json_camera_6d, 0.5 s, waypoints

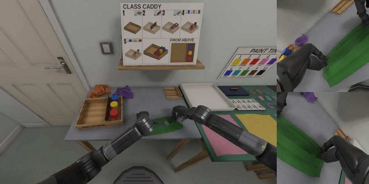R 255 179 672, -1 70 72, -33 -68 65, 0, tips 14 36 125, 23 48 125, 6 49 126, -10 43 56, -22 42 51. L 45 206 641, 1 69 72, 1 72 -69, 0, tips 15 -35 125, 24 -48 125, 8 -49 127, -10 -43 56, -22 -42 51. Base. Head 0 42. Camera 612, 0 -72 -69
{"right": {"position": [0.255, 0.179, 0.672], "rotation": [-0.942, 0.234, -0.239, -0.334, -0.679, 0.653], "gripper": 0.000, "thumb": [0.014, 0.036, 0.125], "index": [0.023, 0.048, 0.125], "middle": [0.006, 0.049, 0.126], "ring": [-0.010, 0.043, 0.056], "little": [-0.022, 0.042, 0.051]}, "left": {"position": [0.045, 0.206, 0.641], "rotation": [1.000, -0.012, 0.000, 0.009, 0.724, -0.690], "gripper": 0.000, "thumb": [0.015, -0.035, 0.125], "index": [0.024, -0.048, 0.125], "middle": [0.008, -0.049, 0.127], "ring": [-0.010, -0.043, 0.056], "little": [-0.022, -0.042, 0.051]}, "base": [0.000, 0.000, 0.000], "head": [-0.001, 0.732]}

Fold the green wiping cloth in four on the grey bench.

{"right": {"position": [0.257, 0.173, 0.659], "rotation": [-0.943, 0.232, -0.239, -0.333, -0.677, 0.656], "gripper": 0.000, "thumb": [0.016, 0.049, 0.121], "index": [0.022, 0.044, 0.123], "middle": [0.006, 0.044, 0.123], "ring": [-0.010, 0.043, 0.056], "little": [-0.022, 0.042, 0.050]}, "left": {"position": [0.045, 0.199, 0.629], "rotation": [1.000, -0.010, 0.002, 0.009, 0.722, -0.692], "gripper": 0.000, "thumb": [0.016, -0.049, 0.121], "index": [0.022, -0.043, 0.124], "middle": [0.006, -0.041, 0.123], "ring": [-0.010, -0.044, 0.055], "little": [-0.022, -0.042, 0.051]}, "base": [0.000, 0.000, 0.000], "head": [0.000, 0.732]}
